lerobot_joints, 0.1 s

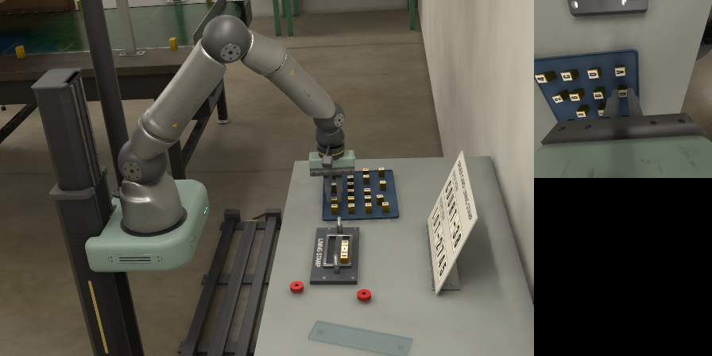R joints 13 35 37 116 -33 40 133, 476 136 29, 0 0 -100, -100 -4 0, 15. Torso joints 464. Base. Camera 596 -1552 977, -15 87 -46, 99 12 -9
{"j1.pos": 12.9, "j2.pos": 34.9, "j3.pos": 37.2, "j4.pos": 115.9, "j5.pos": -32.9, "j6.pos": 39.6, "j7.pos": 133.3, "grip.pos": 14, "t1.pos": 464.1, "forward.pos": 0.0, "left.pos": 0.0, "turn_left.pos": 0.0}

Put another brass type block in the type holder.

{"j1.pos": 13.3, "j2.pos": 34.1, "j3.pos": 37.8, "j4.pos": 115.8, "j5.pos": -32.1, "j6.pos": 40.3, "j7.pos": 132.7, "grip.pos": 0, "t1.pos": 464.2, "forward.pos": 0.0, "left.pos": 0.2, "turn_left.pos": 0.0}
